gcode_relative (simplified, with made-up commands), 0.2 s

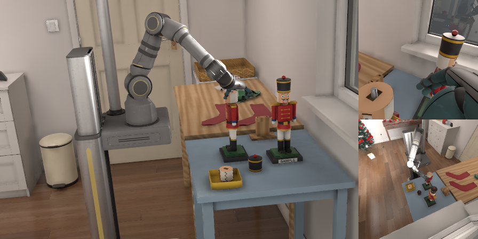R 456 -55 292, -5 59 -80, 100 7 -2, 75, tips 13 -5 105, 18 83 105, 3 83 105. Base. Camera 139 -1852 822, 4 95 -32, 99 -7 -8

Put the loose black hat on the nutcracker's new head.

G91 G1 X6.4 Y-22.7 Z-22.0 A-6.0 B-1.0 C5.2 S75.6
